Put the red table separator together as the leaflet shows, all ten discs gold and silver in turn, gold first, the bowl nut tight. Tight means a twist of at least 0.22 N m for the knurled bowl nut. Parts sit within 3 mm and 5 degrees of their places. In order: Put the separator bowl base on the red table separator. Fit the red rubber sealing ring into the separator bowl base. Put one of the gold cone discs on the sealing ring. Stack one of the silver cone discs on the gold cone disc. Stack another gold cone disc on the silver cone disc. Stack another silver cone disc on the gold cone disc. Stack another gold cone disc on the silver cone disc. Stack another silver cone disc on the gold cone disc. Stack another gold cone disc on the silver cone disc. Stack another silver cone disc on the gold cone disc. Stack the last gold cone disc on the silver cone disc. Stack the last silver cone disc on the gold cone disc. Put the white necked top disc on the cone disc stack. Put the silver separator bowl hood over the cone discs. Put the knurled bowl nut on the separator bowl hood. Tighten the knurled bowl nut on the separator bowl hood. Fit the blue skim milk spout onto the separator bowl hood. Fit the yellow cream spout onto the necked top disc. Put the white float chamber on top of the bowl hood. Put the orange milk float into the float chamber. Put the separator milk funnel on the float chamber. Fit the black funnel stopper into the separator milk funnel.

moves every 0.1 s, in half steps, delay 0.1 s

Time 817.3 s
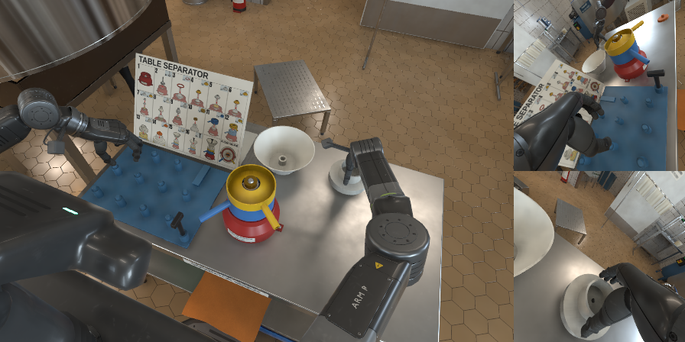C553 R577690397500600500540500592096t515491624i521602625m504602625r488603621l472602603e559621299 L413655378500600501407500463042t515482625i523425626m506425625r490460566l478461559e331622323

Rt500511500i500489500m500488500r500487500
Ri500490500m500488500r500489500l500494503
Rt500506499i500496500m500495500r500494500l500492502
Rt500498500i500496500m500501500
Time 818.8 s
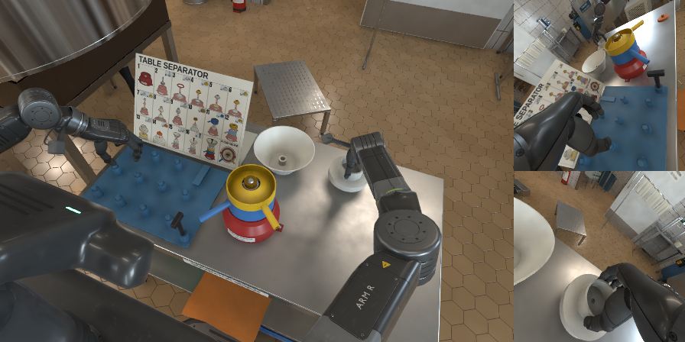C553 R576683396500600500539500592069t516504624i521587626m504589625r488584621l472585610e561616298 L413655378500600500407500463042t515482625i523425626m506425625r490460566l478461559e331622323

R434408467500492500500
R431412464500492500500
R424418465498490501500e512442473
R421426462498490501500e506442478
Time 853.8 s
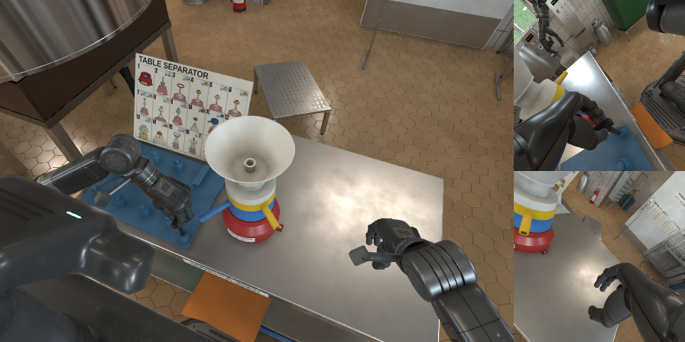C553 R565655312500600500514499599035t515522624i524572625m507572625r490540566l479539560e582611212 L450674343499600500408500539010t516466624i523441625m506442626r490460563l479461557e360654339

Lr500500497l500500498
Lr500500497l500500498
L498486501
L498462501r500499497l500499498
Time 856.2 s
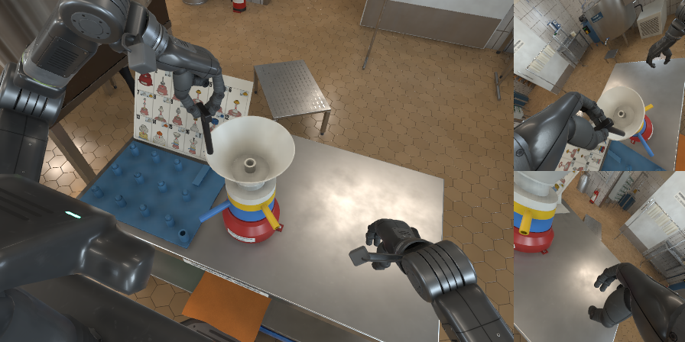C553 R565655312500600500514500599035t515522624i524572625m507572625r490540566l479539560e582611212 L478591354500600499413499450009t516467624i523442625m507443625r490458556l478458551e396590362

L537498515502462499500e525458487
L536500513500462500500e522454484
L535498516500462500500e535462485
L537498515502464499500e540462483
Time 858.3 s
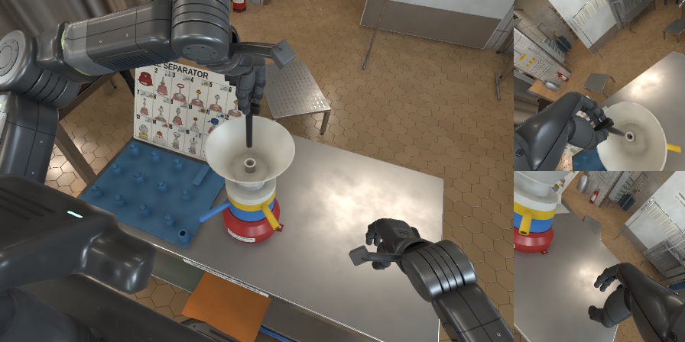C553 R565655312500600500514500599035t515522624i524572625m507572625r490540566l479539560e582611212 L497595362499600499460499408010t516467624i524441626m506443625r490457556l478458551e414572354

L498500501497504499500
L498504501498504501500
L498520501
L497538499
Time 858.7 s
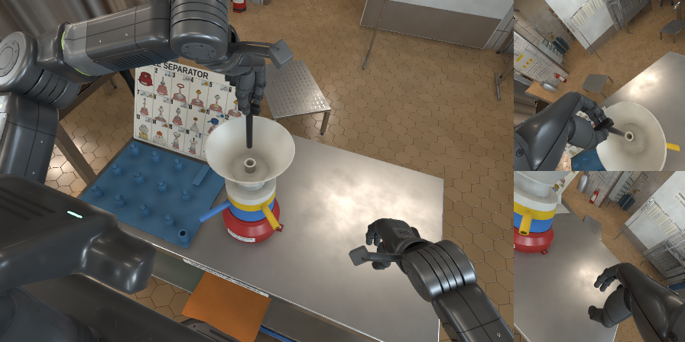C553 R565655312500600500514500599035t515522624i524572625m507572625r490540566l479539560e582611212 L497595362499600498458498409010t516467624i524441626m506443625r490457556l478458551e413573354

L498550501
L498552501
L497544499
L497534499
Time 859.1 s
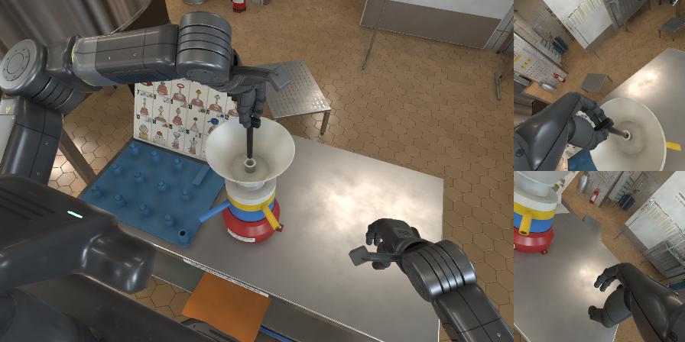C553 R565655312500600500514500599035t515522624i524572625m507572625r490540566l479539560e582611212 L498604362499600498458498409010t516467624i524441626m506443625r490457556l478458551e412578357

L497526499
L497524499
L497522499
L497520499
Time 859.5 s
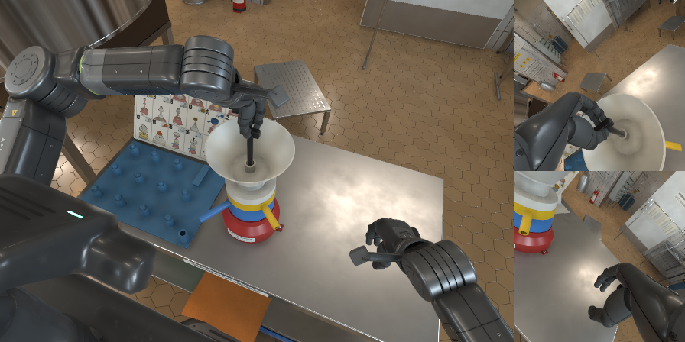C553 R565655312500600500514500599035t515522624i524572625m507572625r490540566l479539560e582611212 L498612362499600498458498409010t516467624i524441626m506443625r490457556l478458551e412581359

Le496498500
L496502500
hold
hold
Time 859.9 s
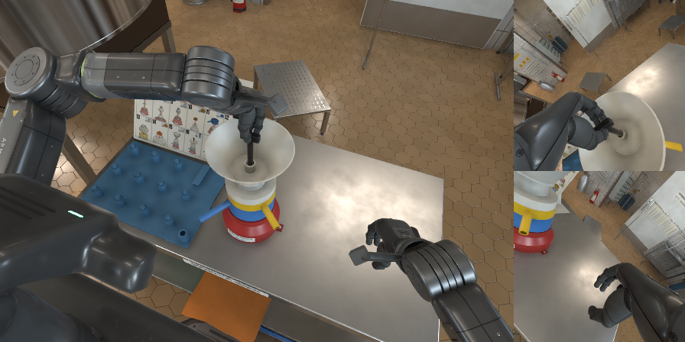C553 R565655312500600500514500599035t515522624i524572625m507572625r490540566l479539560e582611212 L498615362499600498458498409010t516467624i524441626m506443625r490457556l478458551e411582359

Lt500492498i499504499m499505498
Lt500497499i500501499m500502499
Lt500501500i500499500m500499500
Lt500501500i500498500
Lt500501500i500498500m500498500
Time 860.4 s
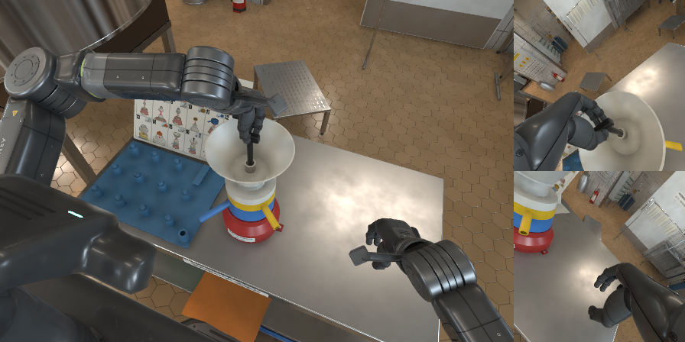C553 R565655312500600500514500599035t515522624i524572625m507572625r490540566l479539560e582611212 L498615362499600498458498409012t516468625i524441625m506442626r490457556l478458551e411582359

Lt500502500i500497500m500498500
Lt500505500i500494500m500493500r500501501l500501501
Lt500505500i500494500m500492500r500500503l500500503
Lr500502506l501502505
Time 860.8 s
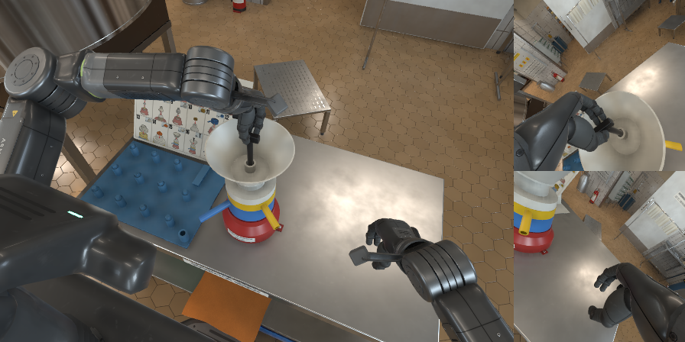C553 R565655312500600500514500599035t515522624i524572625m507572625r490540566l479539560e582611212 L498615362499600498458498409018t516471625i524437625m506438626r490457556l478458551e411582359

Lm500498500r500501503l500501503
L497494499r500503504l501502504
L494474501t499500500r500502503
L486452502r500501503l501501503
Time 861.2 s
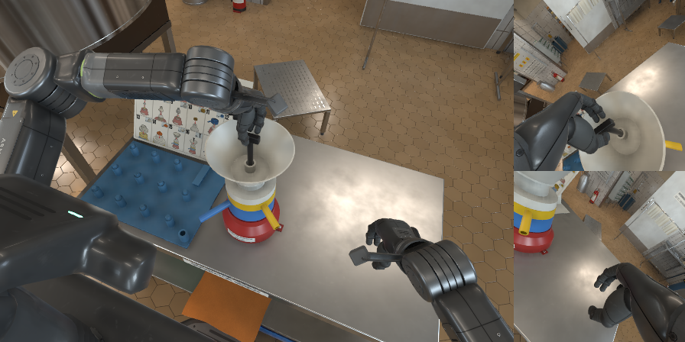C553 R565655312500600500514500599035t515522624i524572625m507572625r490540566l479539560e582611212 L498615362499600498458498409026t516474625i524433625m506432626r490459562l478460556e411582359

L449458509r500500502
L412482513
L395510519r500499501
L395530519500498500500r500499501e397528503
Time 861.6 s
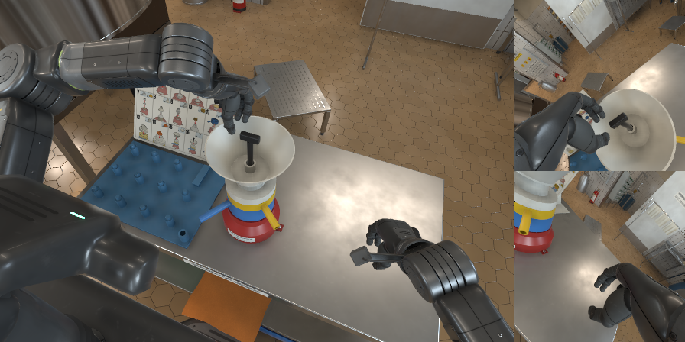C553 R565655312500600500514500599035t515522624i524572625m507572625r490540566l479539560e582611212 L488608364499600499458498409026t515474625i524433625m506433626r490461565l479461559e402580359

L399544517500498500500
L402548515
L405556516500500500500
L405560517
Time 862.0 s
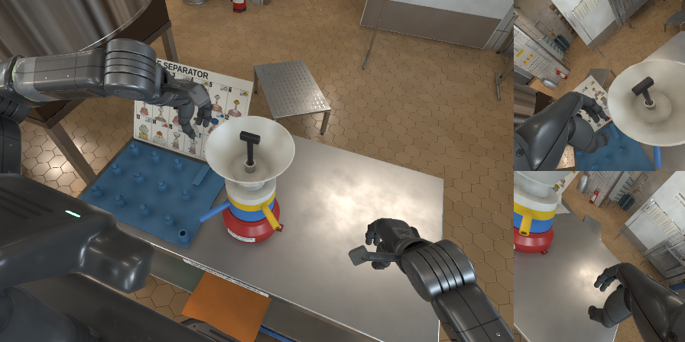C553 R565655312500600500514500599035t515522624i524572625m507572625r490540566l479539560e582611212 L469615367500600499458499409026t515474625i524433625m506433626r490460566l479461559e380588359

L409562515500498500500
L409564515
L411564516e404542447
L409566517502500499500
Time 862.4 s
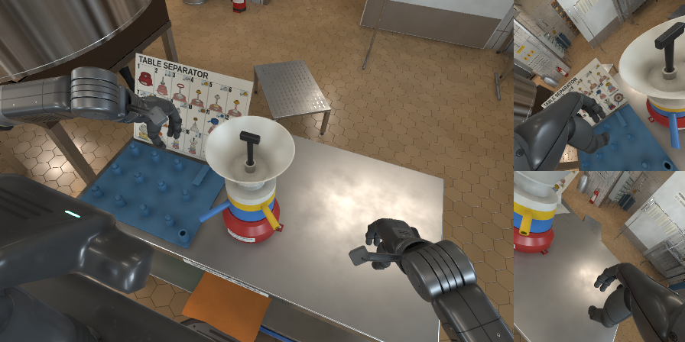C553 R565655312500600500514500599035t515522624i524572625m507572625r490540566l479539560e582611212 L447630371500600499459499409026t515474625i524433625m506433626r490460566l479461559e360599352

L409564517502498499500
L409566515
L413564515
L419560515
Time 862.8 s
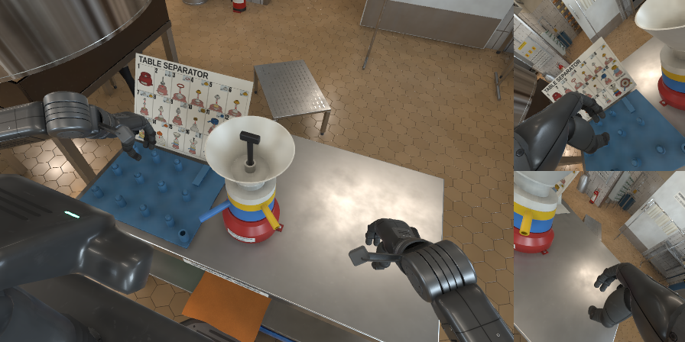C553 R565655312500600501514499599035t515522624i524572625m507572625r490540566l479539560e582611212 L428644375501600500460500408026t515474625i524433625m506433626r490460566l479461559e341608337

L436546512
L454530509
L478514505
hold
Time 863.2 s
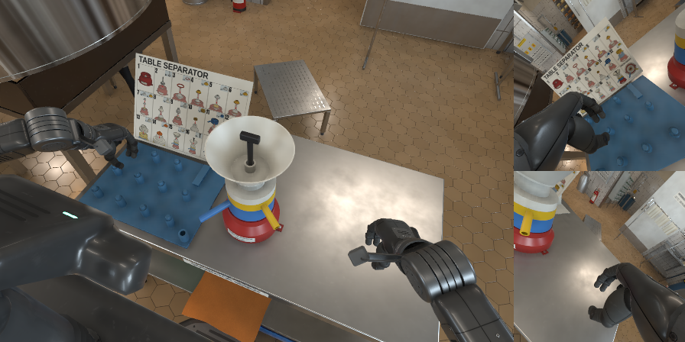C553 R564655312500600501514499599035t515522624i524572625m507572625r490540566l479539560e582611212 L414654377501600500460500408026t515474625i524433625m506433626r490460566l479461559e331611324

L501500502
hold
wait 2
L503498501
L503498503
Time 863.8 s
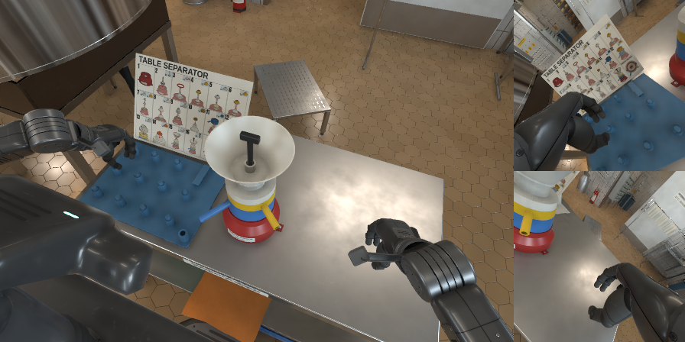C553 R565655312500600500514499599035t515522624i524572625m507572625r490540566l479539560e582611212 L413655378501600500460500408026t515474625i524433625m506433626r490460566l479461559e331611323

hold
hold
hold
hold
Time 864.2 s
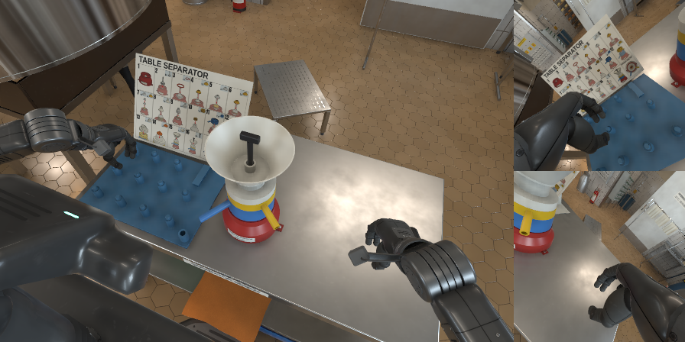C553 R565655312500600500514499599035t515522624i524572625m507572625r490540566l479539560e582611212 L414655378501600500460500408026t515474625i524433625m506433626r490460566l479461559e331611324

hold
hold
hold
L500500500
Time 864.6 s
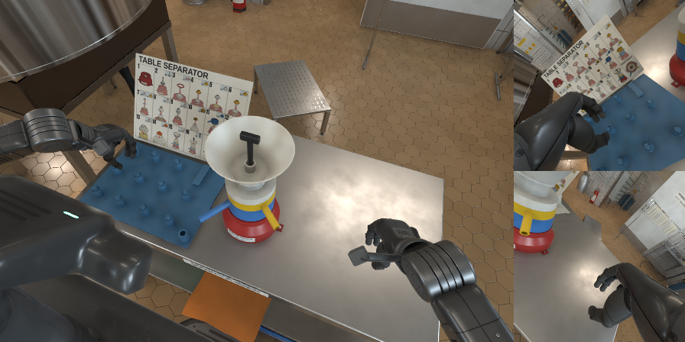C553 R565655312500600500514499599035t515522624i524572625m507572625r490540566l479539560e582611212 L414655378501600500460500408026t515474625i524433625m506433626r490460566l479461559e331611324

hold
hold
hold
hold
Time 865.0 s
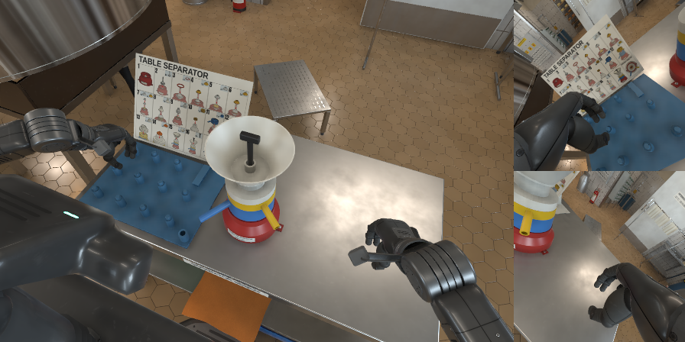C553 R565655312500600500514499599035t515522624i524572625m507572625r490540566l479539560e582611212 L414655378501600500460500408026t515474625i524433625m506433626r490460566l479461559e331611324

done
